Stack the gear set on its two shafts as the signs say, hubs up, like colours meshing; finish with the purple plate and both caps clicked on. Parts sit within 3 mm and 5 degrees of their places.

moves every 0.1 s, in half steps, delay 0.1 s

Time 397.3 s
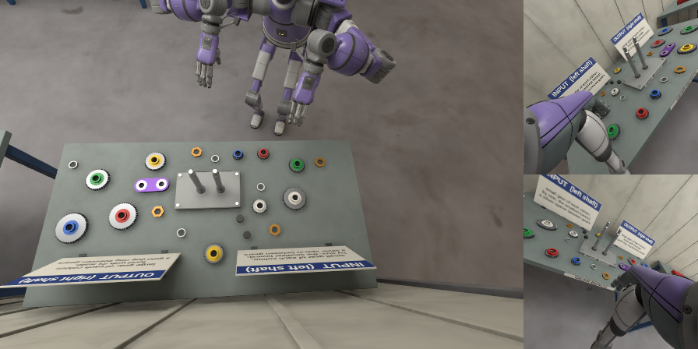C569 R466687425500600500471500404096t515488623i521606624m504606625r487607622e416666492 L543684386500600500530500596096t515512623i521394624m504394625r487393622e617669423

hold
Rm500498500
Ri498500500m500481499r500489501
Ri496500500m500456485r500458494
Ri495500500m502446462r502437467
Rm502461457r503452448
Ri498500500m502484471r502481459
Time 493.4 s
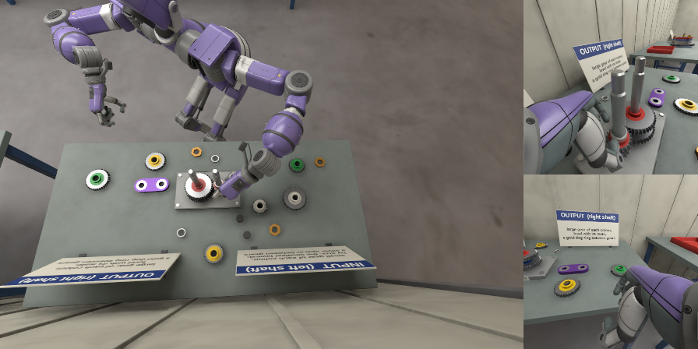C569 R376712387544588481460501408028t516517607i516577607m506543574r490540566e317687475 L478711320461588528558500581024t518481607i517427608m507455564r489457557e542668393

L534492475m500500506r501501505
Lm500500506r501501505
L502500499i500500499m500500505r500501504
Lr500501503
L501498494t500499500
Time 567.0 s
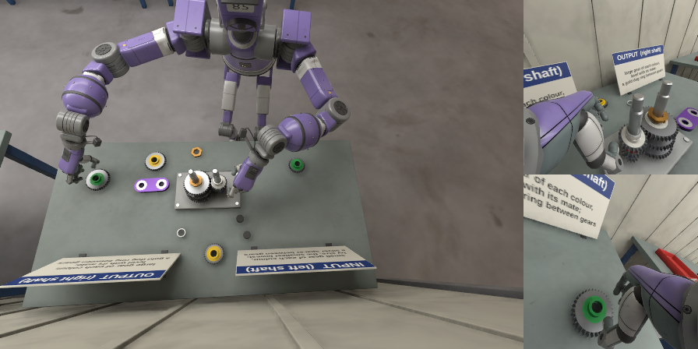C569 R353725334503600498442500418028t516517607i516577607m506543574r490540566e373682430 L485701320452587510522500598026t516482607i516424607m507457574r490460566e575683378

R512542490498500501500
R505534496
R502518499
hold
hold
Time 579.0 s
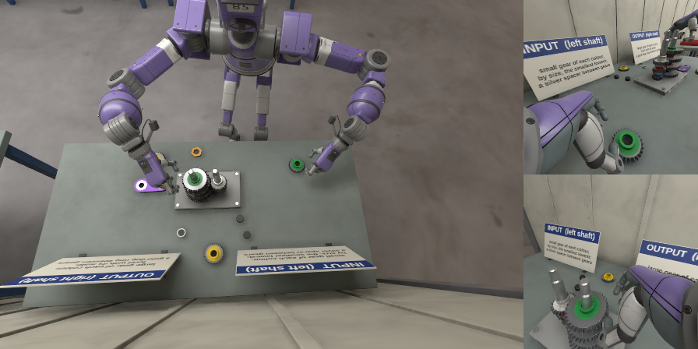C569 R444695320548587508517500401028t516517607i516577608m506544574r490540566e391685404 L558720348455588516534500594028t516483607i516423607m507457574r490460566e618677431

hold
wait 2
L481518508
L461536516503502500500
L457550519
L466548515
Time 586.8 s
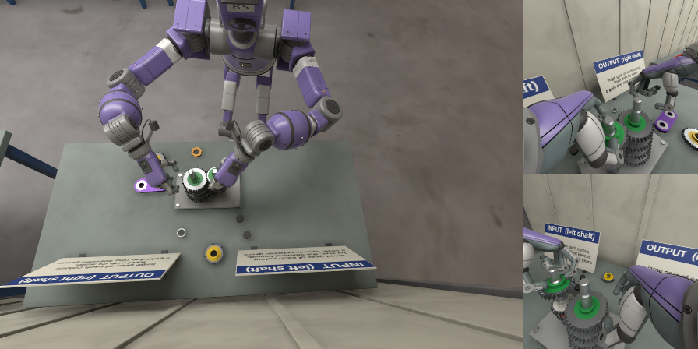C569 R444695320548587508517500401028t516517607i516577608m506544574r490540566e391684404 L473692323455587518535499594017t519476608i518433609m506455563r490457556e565676374

L500542500
L500540500
L500524500
hold
L500500500
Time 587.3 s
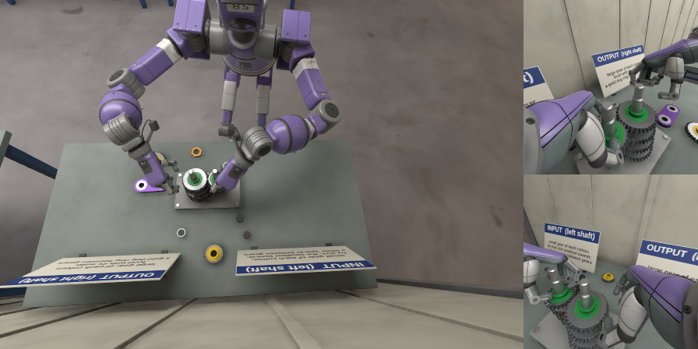C569 R444695320548587508517500401028t516517607i516577608m506544574r490540566e391684404 L473700323455587518535499594017t519476607i518433609m506455563r490457556e566681375

hold
L500502500t500490496i501511494
L500500500t500497499i500504499
Lt500501500i500499500
L500498500t500502500
L504496499t499502500i500498500
L519482492t499503500i500498500
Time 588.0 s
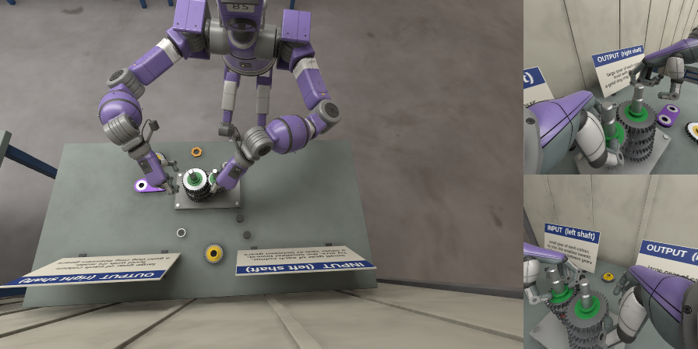C569 R444695320548587508517500401028t516517607i516577608m506544574r490540566e391684404 L473700323455587518535499594020t519478608i518432609m506455563r490457556e566681375

L539470484t499505500i499493500m500501502r500501502
L557470478t498505499i499492499m500501505r500501505
L559482478t499502499m500502507r500501505
L542492485m500501507r500501506
L516498495m500500506r500501505
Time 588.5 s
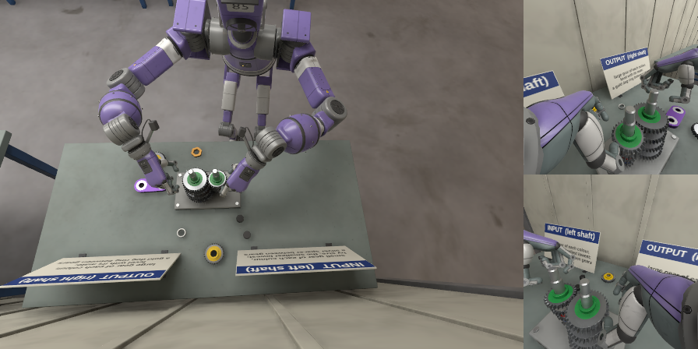C569 R444695320548587508517500401028t516517607i516577608m506544574r490540566e391684404 L483695319455587517535500594028t517483607i517423608m506457568r490458560e571679376

Lt499500500r500501504
hold
R501500504t499497502i499502501 Li500501500r500500501
R498498527t499495504i499504504
R494496553t499496504
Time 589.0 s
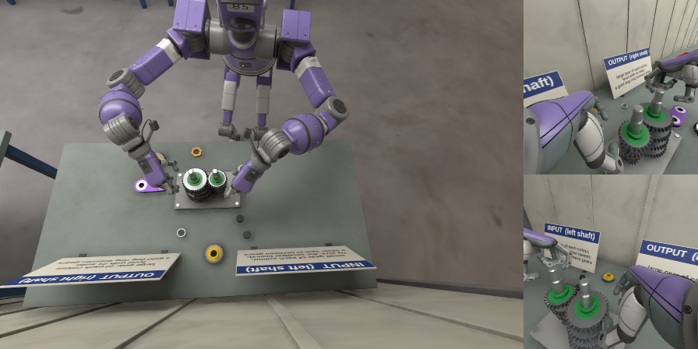C569 R444695321548587508517500401029t516516607i516578608m506544574r490540566e391684404 L486695318455587518535499594028t516483607i517423608m506457574r490460565e572679377

R490496580 L498500501
R491502594
R491524594
R492548586
R493568575
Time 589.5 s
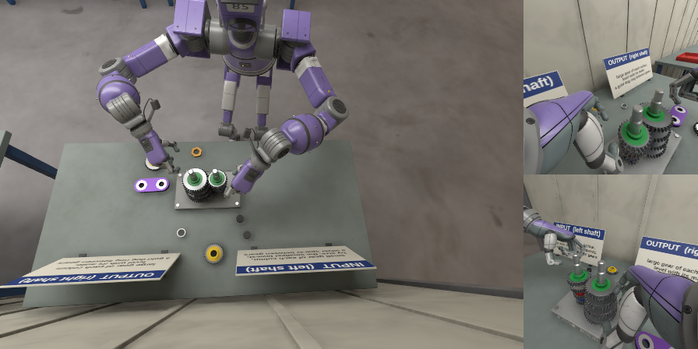C569 R441697342548588507516499401035t515512611i515581612m506544574r490540566e377687423 L485695319455587518535499594028t516483607i517424608m506457574r490460566e572679377

R494578563
R496586559
R495584558
R494574551
R496558539
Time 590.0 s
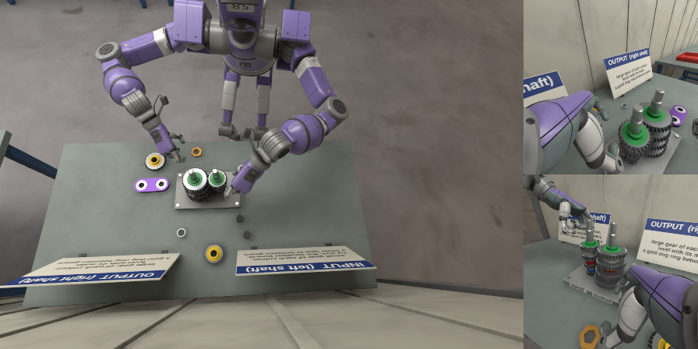C569 R440716357548587508516499401035t515512611i515581612m506544574r490540566e372688439 L485695318455587518535499594028t516483607i517424608m506457574r490460566e572679377

R497536522
hold
R498502501
hold
R500500500
hold
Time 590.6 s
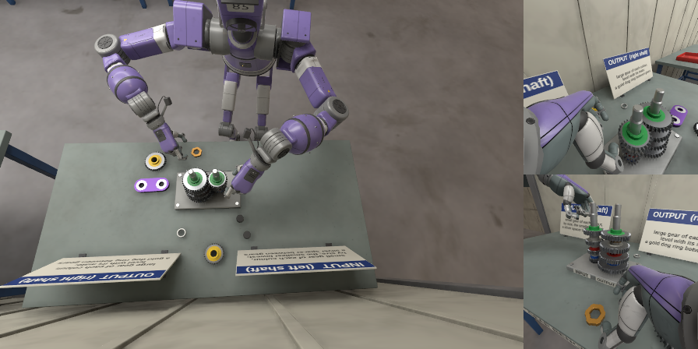C569 R439724362548587508517500401035t515512611i515581612m506544574r490540566e370687445 L485695319455587518535499594028t516483607i517424608m506457574r490460566e572679377

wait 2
R520518502
R541536506e504518486
R546548507e508522481 Le503494500
R535546505
R521544504
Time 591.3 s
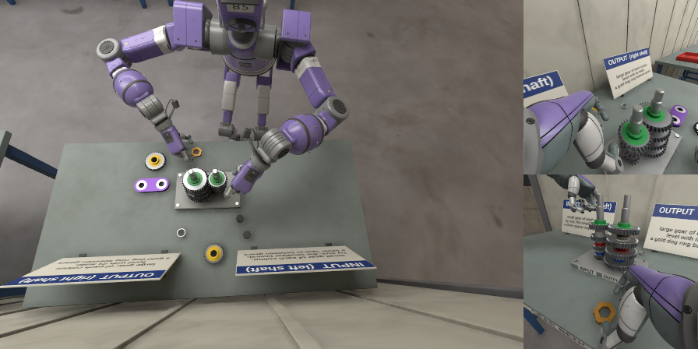C569 R445730363548587508517500401035t515512611i515581612m506544574r490540566e371690442 L485695318455587518535499594028t516483607i517424608m506457574r490460566e572679377

R510534503
R500518500
hold
Rt498500501
hold
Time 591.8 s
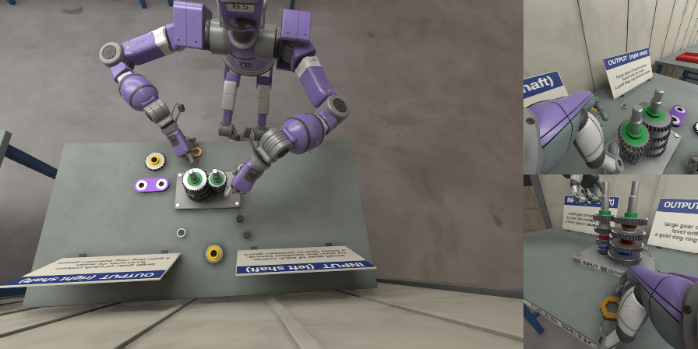C569 R448735364548587507517499401035t517512610i516581611m506544574r490540566e372693441 L485695319455587518535499594028t516483607i517424608m506457574r490460566e572678377

R501514502t499503497i500497496
Rt500509496i501492496
Rt500513497i501488498
Rt500512499i501489500
Rt499501500i500499500
Rt499506498i501494497m500500497r500500498
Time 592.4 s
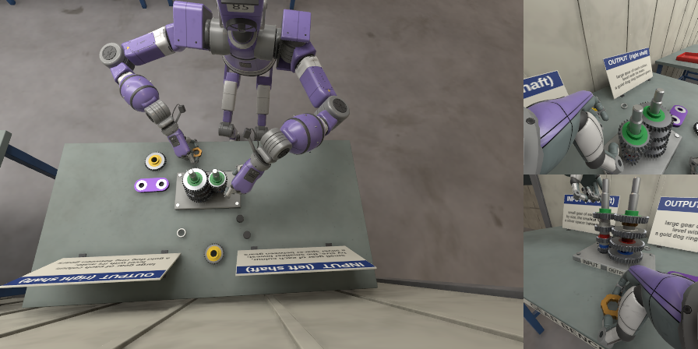C569 R448736364548587507517499401024t518520607i516573608m506543574r490540566e372693441 L485695319455587518535499594028t516483607i517424608m506457574r490460566e572678377

Rt500511496i502489495r500500497
Rt499513497i502488495m500500497
Rt499514497i502486496m500500497r500500497
Rm500500497r500500497
Rm500500497r500500497
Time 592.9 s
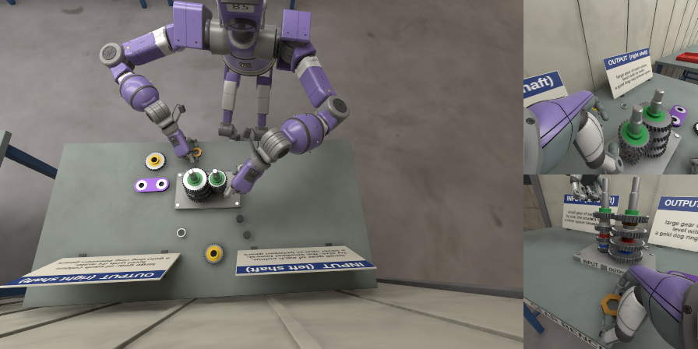C569 R448736364548587508517500401023t518520606i517573607m506544570r490541562e372693441 L485695319455587518535499594028t516483607i517424608m506457574r490460566e572678377

Rm500500497r500500497
hold
R500502500i502487495m500500497r500501497
R500492500
R499478498
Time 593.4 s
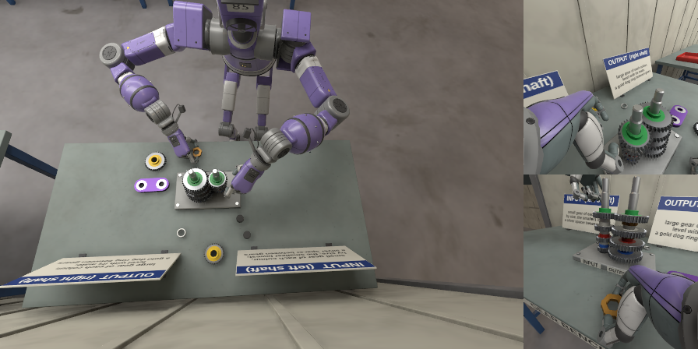C569 R448736364548587508517500401023t518520607i517573607m506544566r490541558e372693441 L485695319455587518535499594028t516483607i517424608m506457574r490460566e572678377

R498458497t500512496i502488496m500501498r499501499
R499444496t501508498i501493498
R500430487t501506498i501494498r500501499
R503416478t501508498i501493498
R502408468t500509497i501491497r500501500
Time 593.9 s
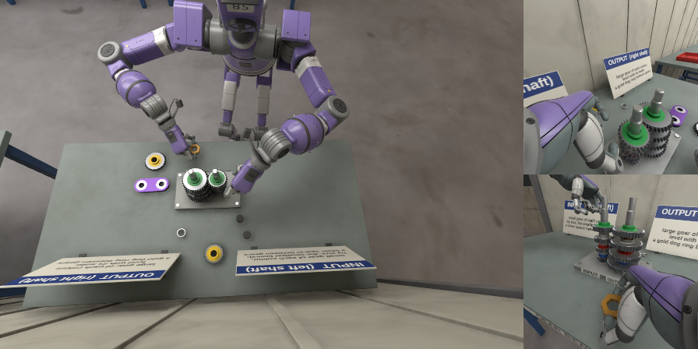C569 R448723362548587508517500401024t517520607i517573607m506545563r490543556e372690438 L485695319455587518535499594028t516483607i517424608m506457574r490460566e572678377

R501404463t501511497i502490497
R502400458t501512497i502488496
R502402458t501514496i502487495e521478437
R501402453i502486495e526470433
R502404448
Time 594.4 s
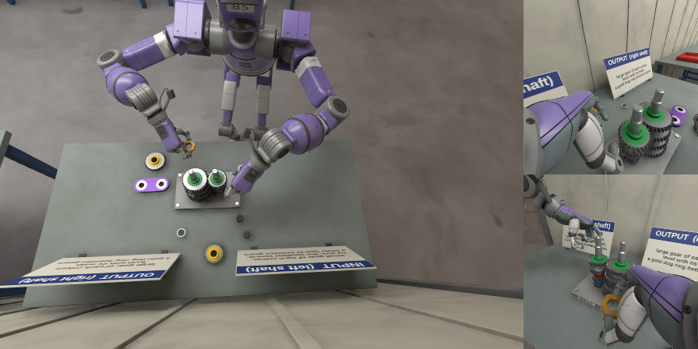C569 R449701353548587508517500401024t517520607i517573607m506545563r490543556e376687427 L485695318455587518535499594028t516483607i517424608m506457574r490460566e572678377

R503414439
R503428431
R503450421
R504468415
R503486421
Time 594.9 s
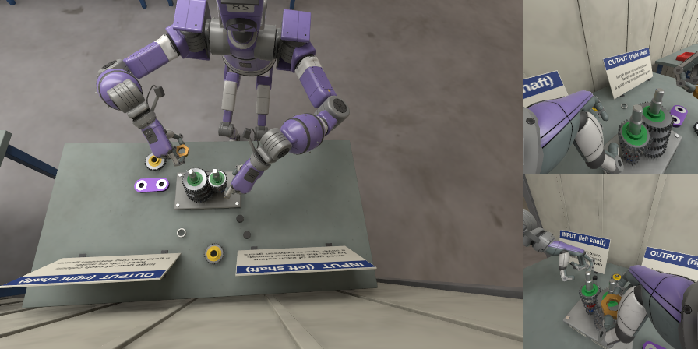C569 R449681337548587508517500401024t517520607i517573607m506545563r490543556e386680409 L485695319455587518535499594028t516483607i517424608m506457574r490460566e572678377

R502496432
R501504456
R499502473
R498502488
R501500494
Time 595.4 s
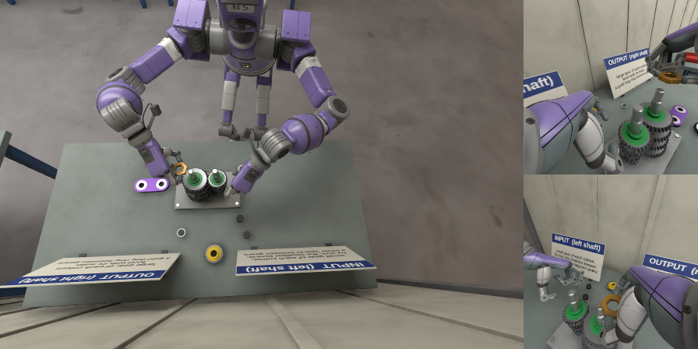C569 R450679322548587508517500401024t517520607i517573607m506545563r490543556e395677399 L485695318455587518535499594028t516483607i517424608m506457574r490460566e572678377

R500502497
hold
hold
hold
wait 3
R514502502
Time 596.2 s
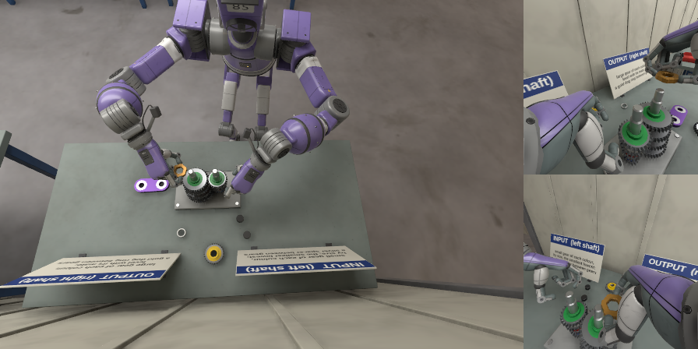C569 R450679321548587508517500401024t517520607i517573607m506545563r490543556e395677399 L485695319455587518535499594028t516483607i517424608m506457574r490460566e572678377

R528504506
R535504508
R532506508
R521514504
R508522501
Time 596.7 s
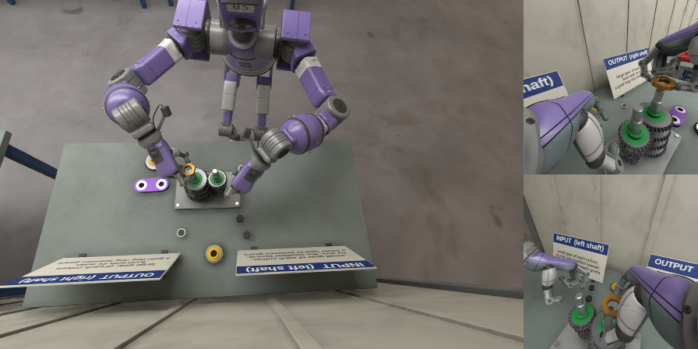C569 R457681323548587508517500401024t517520607i517573607m506545563r490543556e396678398 L485695319455587518535499594028t516483607i517424608m506457574r490460566e572678377

R500528500
R498528501
R500528500
R500528500
R500530500t502514495i502487495
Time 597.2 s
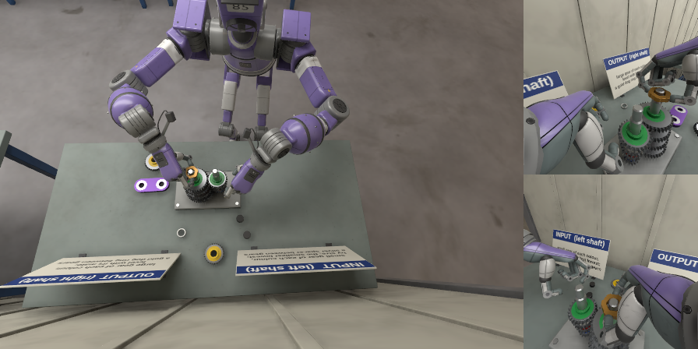C569 R457688323548587508517500401024t517520607i517573607m506545563r490543556e395682399 L485695319455587518535499594028t516483607i517424608m506457574r490460566e572678377

R500530500
R500540500
R500550500
R500536500
R500514500
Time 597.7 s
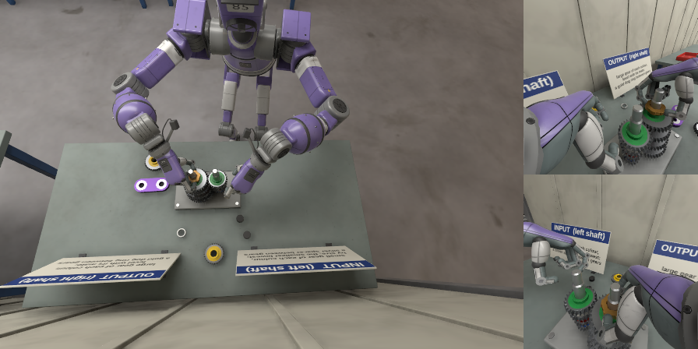C569 R457698323548587508517500401023t518520607i517573607m506545563r490543556e394687402 L485695318455587518535499594028t516483607i517424608m506457574r490460566e572678377

hold
hold
R500500500t500511497i502490497
Rt500504499i501496499
R502498499t500499500i500501500
R497494500t500498500
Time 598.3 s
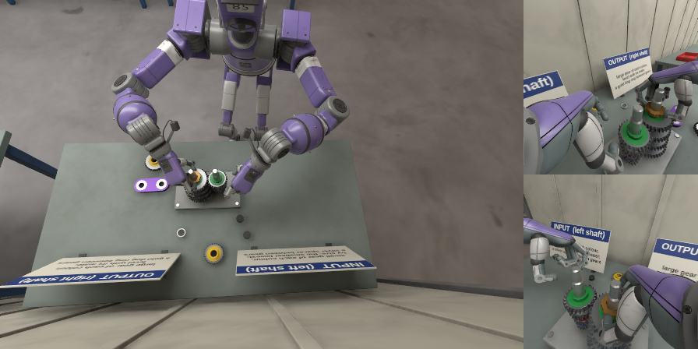C569 R457698323548587508517500401024t518520607i517573607m506545563r490543556e394687402 L485695319455587518535499594028t516483607i517424608m506457574r490460566e572678377

R479482496t500498500i500501500
R458468492t498498500i499502500
R440470489t499495502i499505502m500500502r500499502
R437480492t498494504i499506504m500499506r500499505
R457492494i499504504r500499505
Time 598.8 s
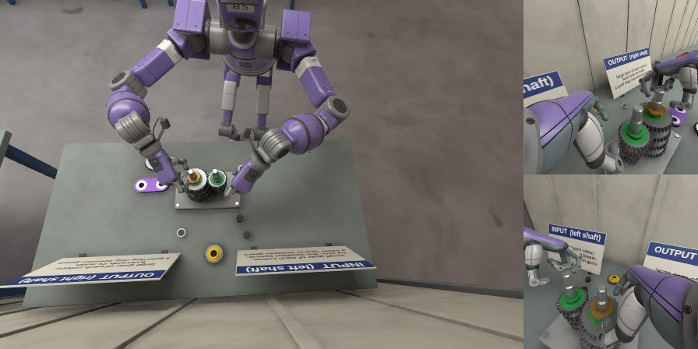C569 R448693321548587508517500401031t517515608i516578609m506545564r490543557e392684403 L485695319455587518535499594028t516483607i517424608m506457574r490460566e572678377

R483498498t498498502m500500506r500499505
Rm500500506r500499505
Rr500498504
L502504499t500499500
Rm500500501 L507520489
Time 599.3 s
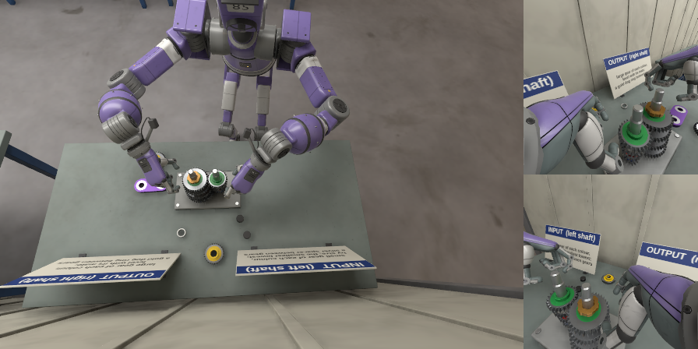C569 R444692321548587508517500401036t515512611i515581612m506544573r490541565e391684403 L485695319455587518535499594028t516483607i517424608m506457574r490460566e572678377

Rr500500501 L514542476500498500500
L518564465i500501500
L522574460500498500500
L520568464
L518556471
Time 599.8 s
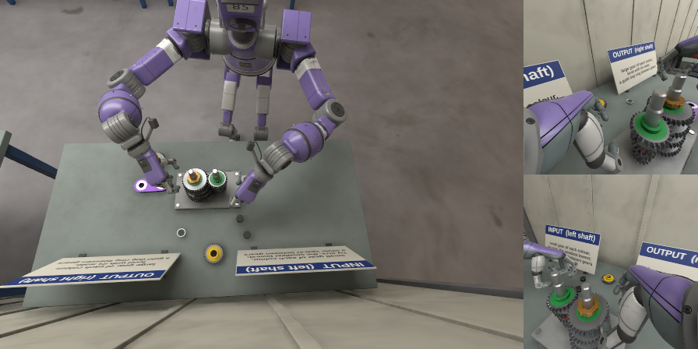C569 R444692321548587508517500401035t515512611i515581612m506544574r490540566e391684403 L489708311454587517534499594026t516482607i517424608m506457574r490460566e571686377

L510532484497498500500
hold
hold
L500500500
B501501499
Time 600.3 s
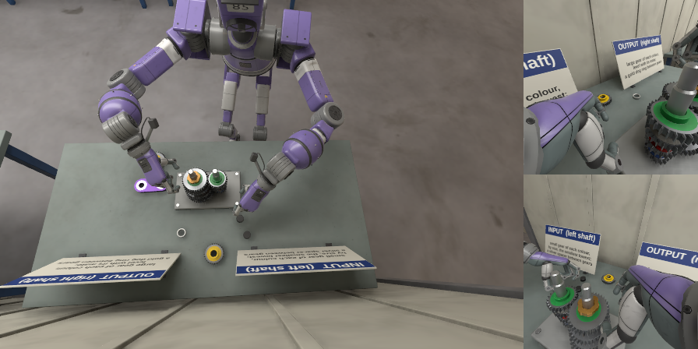C569 R444692321548587508517500401035t515512611i515581612m506544574r490540566e391684403 L491714308454588516533500594026t516482607i517424608m506457574r490460566e571688378

B508502490
B521505473
B535509455
B546511442
B553512435
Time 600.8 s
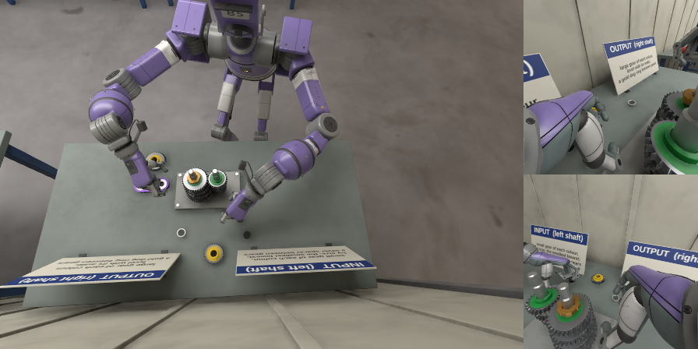C569 R429692315548588502506499400035t515512611i515581612m506544574r490540566e386684402 L475714297456588521543500590026t516482607i517424608m506457574r490460566e562688358

B551511436
B543510445
R500498503 L500498503500500500500 B531508459
B516504479
hold
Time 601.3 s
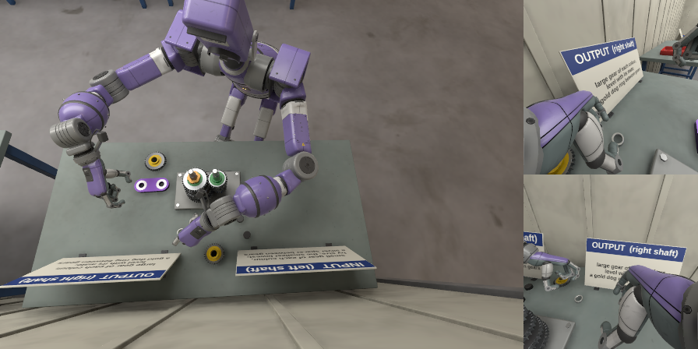C569 R404693308548587494488500401035t515512611i515581612m506544574r490540566e377684402 L446714283461587529559500581026t516482607i517424608m506457574r490460566e542688328

hold
hold
hold
hold
hold
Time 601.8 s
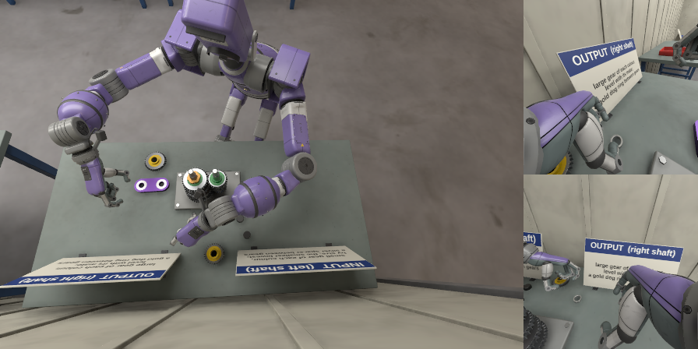C569 R404692309548587494489500401035t515512611i515581612m506544574r490540566e377684402 L446714284461588528558500581026t516482607i517424608m506457574r490460566e542688328

hold
L501520489
L503538478
L503548472
L503542472
L501530482
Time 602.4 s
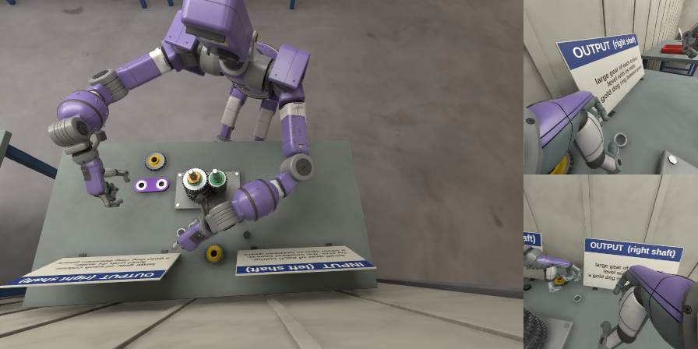C569 R404692309548587494489500401035t515512611i515581612m506544574r490540566e377684402 L447721279461588528558500581026t516482607i517424608m506457574r490460566e540691329

hold
L500502500500498500500
L500500500
hold
hold
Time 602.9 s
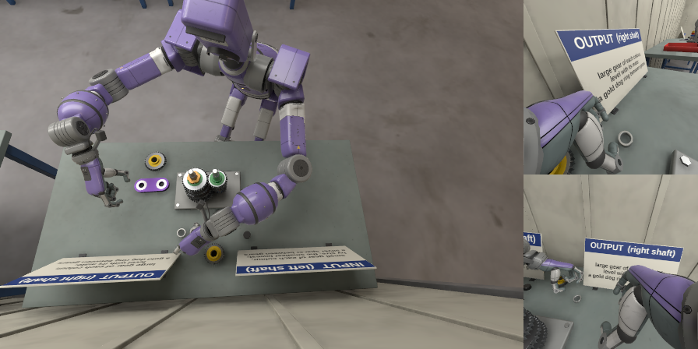C569 R404692309548587494489500401035t515512611i515581612m506544574r490540566e377684402 L447724278460587528558500582026t516482607i517424608m506457574r490460566e539692329

hold
L483516511
L468536521
L463550524
L469548519
L483542511
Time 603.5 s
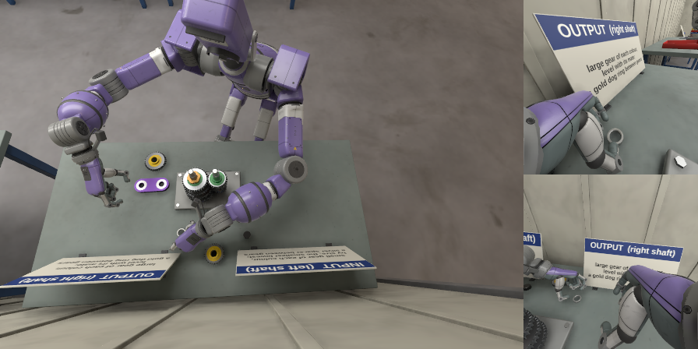C569 R404692309548587494489500401035t515512611i515581612m506544574r490540566e377684402 L440732282460587528558500582026t516482607i517424608m506457574r490460566e536696330

L494534505
L500518500
hold
hold
Lt501497500i500503500
Lt501492500i500508500
